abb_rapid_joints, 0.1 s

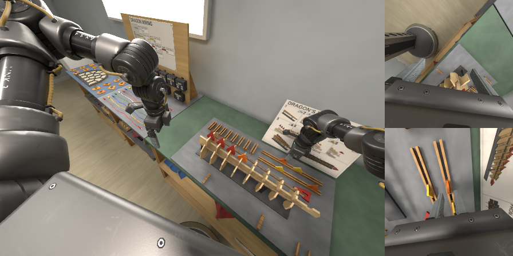R joints 85 20 -127 43 -58 24 -128, 656 -352 89, 0 0 -100, 94 -34 0, 24. L joints 121 40 -113 135 -72 15 101, 401 260 323, 0 0 -100, 99 16 0, 110. Torso joints 883. Base. Camera 124 27 728, 63 23 -74, 34 -94 0
T_ROB_R: MoveAbsJ [85.2,19.7,-127.4,43.3,-57.7,23.8,-128.2], vmax, fine, tool0;
T_ROB_R: g_MoveTo 23.9;
T_ROB_L: MoveAbsJ [121.0,40.4,-112.8,134.5,-72.2,15.3,101.0], vmax, fine, tool0;
T_ROB_L: g_MoveTo 110.0;
Set_torso [882.7];
Set_base [0.0,0.0,0.0];

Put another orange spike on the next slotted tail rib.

T_ROB_R: MoveAbsJ [84.9,19.5,-127.5,43.0,-57.5,23.9,-128.3], vmax, fine, tool0;
